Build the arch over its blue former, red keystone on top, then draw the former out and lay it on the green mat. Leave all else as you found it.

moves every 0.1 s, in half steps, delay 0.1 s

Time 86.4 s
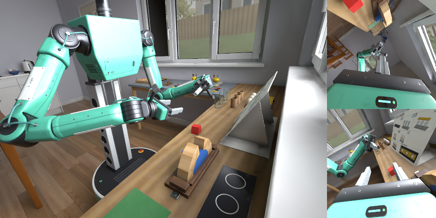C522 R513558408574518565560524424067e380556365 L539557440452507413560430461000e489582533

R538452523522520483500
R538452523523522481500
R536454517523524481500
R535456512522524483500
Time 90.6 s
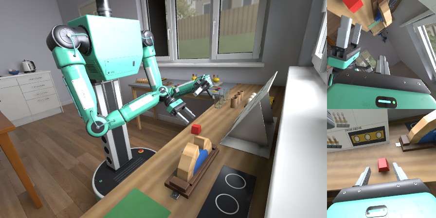C522 R532591432566558452442499418067e416580416 L539558440452507413560430461000e489582533

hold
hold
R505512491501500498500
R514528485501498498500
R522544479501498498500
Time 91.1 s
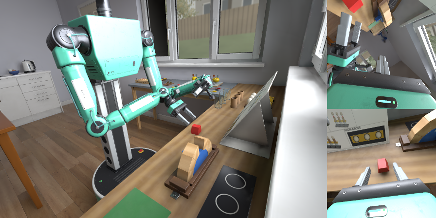C522 R534594430567558453443499418067e416580415 L539557439452507413560430461000e489582533

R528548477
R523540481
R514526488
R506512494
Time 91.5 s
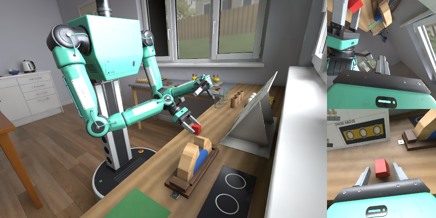C522 R539602426567558453443500418067e417579413 L539558439452507413560430461000e489582533

hold
hold
R497496501501500498460
R498498499500500500460
R498498499500500500460
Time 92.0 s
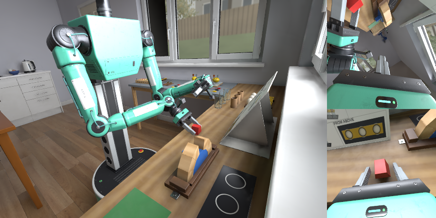C522 R540603426567557453443501418053e418579413 L539558439452507413560430461000e489582533

R499498502500500500460
R497494501500500500490 L497498501
R498480499498500499490 L497496510507502497500
R496460495498500499490 L496494521511504493500
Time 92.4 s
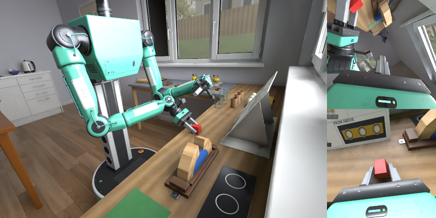C522 R540603426567558453443500418042e418579413 L539558439452507413560430461000e489582533

R487440483498502499500 L495490535518508490500
R473430463497506501500 L494488545523510488500
R455442435492510502500 L493486554525512485500
R443458414489514503500 L493486557529514483500e561476558
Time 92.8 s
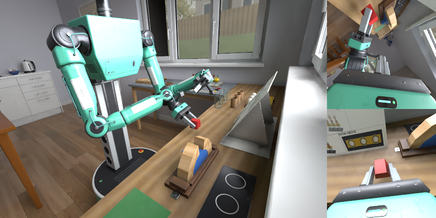C522 R537592422566557451441499419042e417578410 L539556447449522417554432449000e495581540

R438468406489514503500 L494490560529514483500e572464574
R437470408489514503500 L496496561529514483500e571454583
R437468408487516502500 L495502562529514483500e567446583
R437468408487516502500 L496506561529512483500e564442579
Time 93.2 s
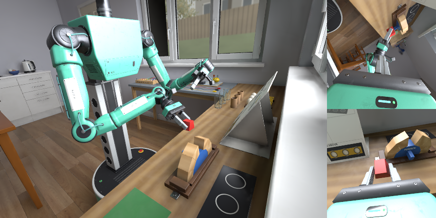C522 R524584402560554441434492426042e408577399 L538554460445546430539440430000e509573556

R436470405489514503500 L497508559528512484500e559438573
R436470405489514503500 L497506552524512487500e552438564
R436470405489516503500 L497504540518510490500e539448547
R437472408489516503500 L498504527513506494500e526464530
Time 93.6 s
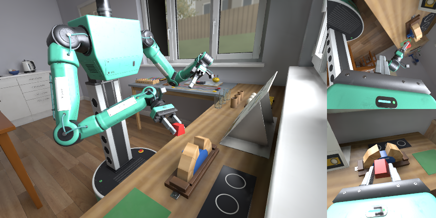C522 R511577381552549430426484434042e397574389 L537556472446565447526452416000e521560573

R437474408487514502500 L497500512507502497500
R435476407487514502500e446476465 L498498503
R435476407489516503500
R435478407489516503500
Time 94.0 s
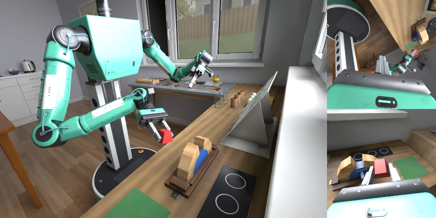C522 R497572360543543421420478445042e385568380 L537557476447570452522457413000e525555577

R435480407489516503500
R435480407489514503500
R435480407487514502500
R435482407487516502500
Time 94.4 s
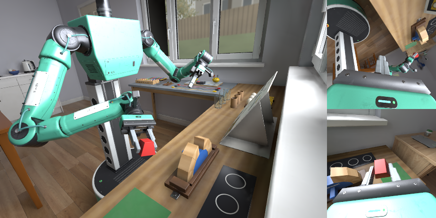C522 R483567340532537413415472456042e374561372 L537557476447570452522457413000e525555577

R434484408489516503500
R434484408489514503500
R434484408489514503500
R434484408489516503500
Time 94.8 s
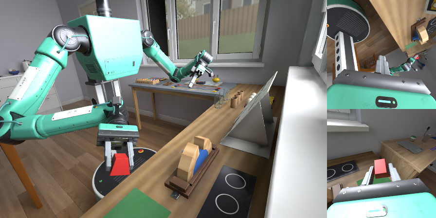C522 R469564319522530407411467469042e363552366 L537557476447570452522457413000e525555577

R438486413489514503500
R443486421490512501500
R456488441493510500500
R470490461495508501500
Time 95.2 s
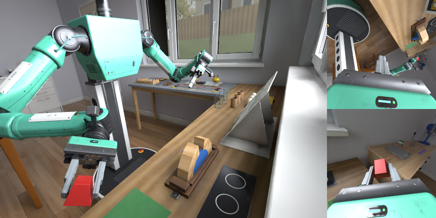C522 R454561297510522403409464482042e355542361 L537557476447570452522457413000e525555577

R485494482
hold
hold
R499498502
R499498502
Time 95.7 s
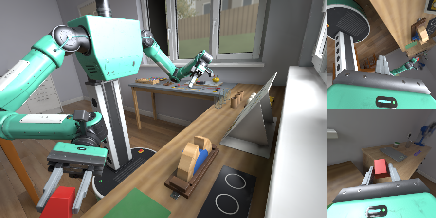C522 R451560293508520402408463485042e355541361 L537557476447570452522457413000e525555577

hold
R500498504
hold
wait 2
R502498508505500496500 L496498495499502497540
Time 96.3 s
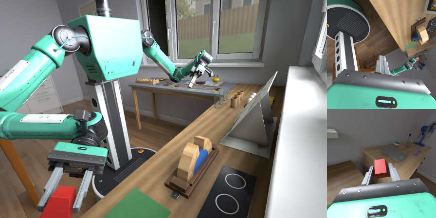C522 R452560294508520402408463485042e355541361 L537557476447570452522457413000e525555577

R507496516510502492500 L495496490496504495540
R512496526517502487500 L492494483491506495540
R517494534525502482500e514518508 L490492475490506494540
R519492538529504480500 L486490466489508491522
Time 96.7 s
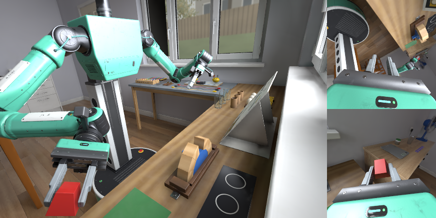C522 R454560298509530405406472483042e356544362 L536556472448570451518453414050e525557574

R520494540530504478500 L484488460486510489500
R520494540529504475500 L482488456483512490500
R522494541529504475500 L482488456483512490500
R522492541530504478500 L482486456484512488500
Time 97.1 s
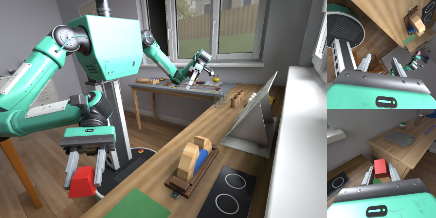C522 R458559305512546412402490481042e359547363 L533554464449569448508444418062e526559568

R521492543530504478500 L482486456482512487500
R521492543530502478500 L482488456481510489500e497516458
R522494544530502478500 L482488456483510490500e497516458
R523492542530504478500 L480488455484512488500e500512458
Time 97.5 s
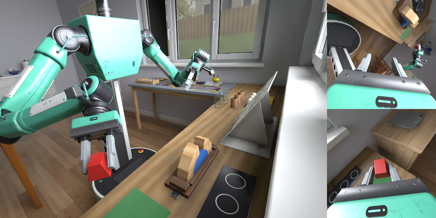C522 R463558316521564426402514484042e364552366 L529551453450566444494433426062e527562558

R523492542530504478500e531530519 L482488456484512488500e502510459
R523494542530504478500 L482488456484512488500
R522494544530504478500 L482490456482512487500
R522492544530502478500 L482490456481512489500
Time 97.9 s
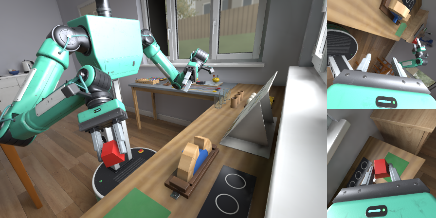C522 R469557325531575442406533492042e370558370 L525549443451564440481425436062e527564549

R522492544531502477500 L481492458483510490500
R524494545529504475500 L482490456484510488500
R524494545528504477500e531530530 L482492456484512488500
R525494543530504478500e532530531 L480494455483512490500
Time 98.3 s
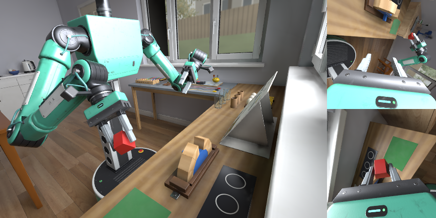C522 R474556333542580457412547502042e374562374 L522548434451561437470421447062e527565543

R525494543530504478500e530528532 L482494456483512490500
R522494544530502478500e526526534 L481494458484512488500
R522494544530502478500 L481494458482510487500
R524494545530504478500 L481496458482510487500
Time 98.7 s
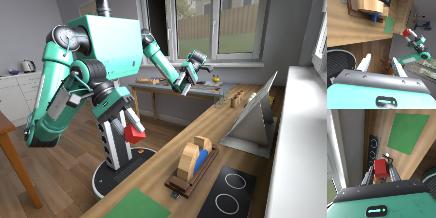C522 R479555343555580474421559517042e380569382 L518547424450557435459418460062e526567535

R524494545531504477500 L482496456483512490500
R523496542531504477500 L482498456483512490500e491506462
R523496542528502477500 L482496456484512488500e488506462
R524496545528502477500e526524553 L481498458484512488500
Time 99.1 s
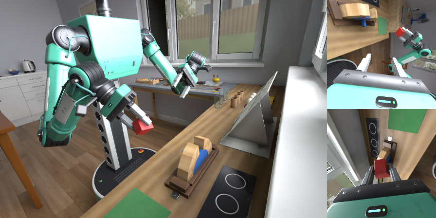C522 R485554353569572492435567536042e385575393 L514546412449553432447418477062e524568525

R522494544530504478500e527524556 L481498458484510488500
R522494544530504478500e525522555 L481500458483510490500
R523494542530502478500 L481500458483512490500
R523494542531502477500 L481498458482512487500
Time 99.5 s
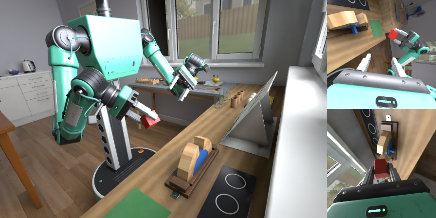C522 R490554361579562504445567550042e389579403 L510546404448549430439421490062e523568520

R523494542531504477500 L481498458482512487500
R523494542530504478500 L481498458483510490500
R522494541528504477500e522512567 L483498462485510491500
R519494538528504477500e524508568 L485500467487510490500
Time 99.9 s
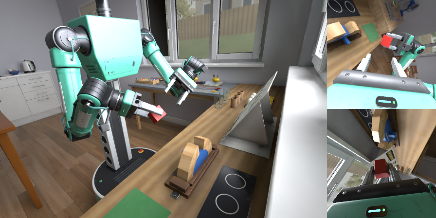C522 R496553371589543515459561568042e394583420 L506547393445545429432427507062e521567511

R519492535526502481500e520504559 L488500474489508491500
R514494527518502485500e515502544 L490498482491504495500
R507496519513502489500 L493498489495502497500
R503498511
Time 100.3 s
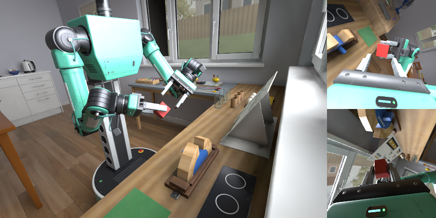C522 R500552378594527519469553579042e397584431 L504547387444542429428432516062e520567507

hold
L499498502
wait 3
L501498503
hold
